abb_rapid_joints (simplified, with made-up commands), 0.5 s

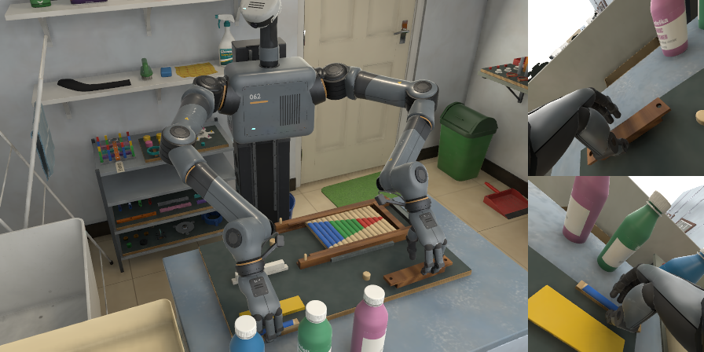R joints 76 42 -86 62 71 -41 38, 780 -188 922, -1 -1 -100, 99 15 -1, 22, tips 17 28 123, 25 66 124, 6 66 124, -13 40 67. L joints 73 64 -87 95 52 -53 74, 695 236 947, 0 0 -100, -99 -16 0, 40, tips 16 -19 123, 26 -75 124, 6 -75 125, -13 -41 66. Torso joints 672. Base. Camera 1466 -337 1748, -84 18 -52, 23 97 -2
T_ROB_R: MoveAbsJ [75.9,42.5,-85.9,61.9,70.8,-41.2,38.3], v10, fine, tool0;
T_ROB_R: g_MoveTo 22.1;
T_ROB_R: Set_thumb [16.6,27.5,123.1];
T_ROB_R: Set_index [25.3,66.1,124.3];
T_ROB_R: Set_middle [5.6,66.3,124.2];
T_ROB_R: Set_ring [-13.1,40.1,66.7];
T_ROB_L: MoveAbsJ [73.1,63.8,-86.6,94.6,51.6,-53.0,74.0], v10, fine, tool0;
T_ROB_L: g_MoveTo 39.5;
T_ROB_L: Set_thumb [16.5,-18.8,123.5];
T_ROB_L: Set_index [26.1,-74.8,124.4];
T_ROB_L: Set_middle [5.6,-74.8,124.5];
T_ROB_L: Set_ring [-13.1,-40.6,66.2];
Set_torso [672.0];
Set_base [0.0,0.0,0.0];

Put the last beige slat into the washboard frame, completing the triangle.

T_ROB_R: MoveAbsJ [75.0,41.6,-85.9,60.5,70.7,-40.3,37.6], v30, fine, tool0;
T_ROB_R: g_MoveTo 17.4;
T_ROB_R: Set_thumb [16.7,30.6,123.0];
T_ROB_R: Set_index [25.3,63.1,124.3];
T_ROB_R: Set_middle [5.6,63.3,124.3];
T_ROB_R: Set_ring [-13.1,40.1,66.8];
T_ROB_L: MoveAbsJ [73.2,63.6,-86.6,94.4,51.7,-53.0,73.9], v10, fine, tool0;
T_ROB_L: g_MoveTo 39.8;
T_ROB_L: Set_thumb [16.6,-18.5,123.5];
T_ROB_L: Set_index [26.3,-75.5,124.4];
T_ROB_L: Set_middle [5.6,-74.9,124.5];
T_ROB_L: Set_ring [-13.2,-40.6,65.8];
